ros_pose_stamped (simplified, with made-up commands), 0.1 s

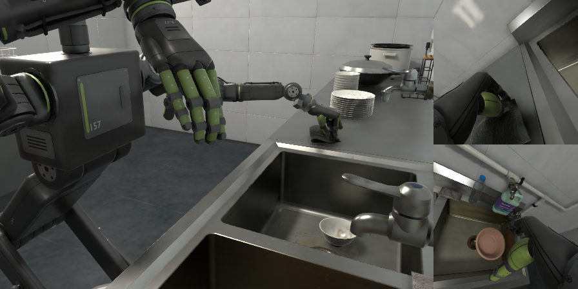R 460 -208 1109, 0 0 -100, 91 -42 0, 96, tips 15 -12 123, 21 106 124, 4 106 125, -13 107 122, -28 104 102. L 535 653 824, 29 6 -96, -93 -20 -29, 0, tips 15 -39 125, 16 -55 127, 6 -44 74, -10 -40 66, -21 -39 60. Camera 702 -600 1248, -43 83 -35, 89 45 -1
right_pose: {position: {x: 0.4599, y: -0.2077, z: 1.1088}, orientation: {x: -0.844, y: -0.537, z: -0.002, w: 0.000}}
right_gripper: {position: 0.0960}
right_thumb: {thumb_x: 0.0149, thumb_y: -0.0120, thumb_z: 0.1231}
right_index: {index_x: 0.0211, index_y: 0.1056, index_z: 0.1242}
right_middle: {middle_x: 0.0040, middle_y: 0.1063, middle_z: 0.1253}
right_ring: {ring_x: -0.0125, ring_y: 0.1067, ring_z: 0.1216}
right_little: {little_x: -0.0281, little_y: 0.1044, little_z: 0.1022}
left_pose: {position: {x: 0.5355, y: 0.6528, z: 0.8245}, orientation: {x: -0.770, y: 0.620, z: -0.093, w: 0.116}}
left_gripper: {position: 0.0000}
left_thumb: {thumb_x: 0.0150, thumb_y: -0.0390, thumb_z: 0.1254}
left_index: {index_x: 0.0160, index_y: -0.0550, index_z: 0.1265}
left_middle: {middle_x: 0.0062, middle_y: -0.0436, middle_z: 0.0742}
left_ring: {ring_x: -0.0096, ring_y: -0.0402, ring_z: 0.0660}
left_little: {little_x: -0.0211, little_y: -0.0391, little_z: 0.0599}

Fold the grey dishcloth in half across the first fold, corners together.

right_pose: {position: {x: 0.4597, y: -0.2072, z: 1.1089}, orientation: {x: -0.844, y: -0.537, z: -0.002, w: 0.000}}
left_pose: {position: {x: 0.5353, y: 0.6524, z: 0.8231}, orientation: {x: -0.771, y: 0.620, z: -0.092, w: 0.113}}
left_thumb: {thumb_x: 0.0160, thumb_y: -0.0516, thumb_z: 0.1209}
left_index: {index_x: 0.0185, index_y: -0.0420, index_z: 0.1215}
left_middle: {middle_x: 0.0062, middle_y: -0.0436, middle_z: 0.0732}
left_ring: {ring_x: -0.0097, ring_y: -0.0395, ring_z: 0.0661}
left_little: {little_x: -0.0210, little_y: -0.0391, little_z: 0.0589}
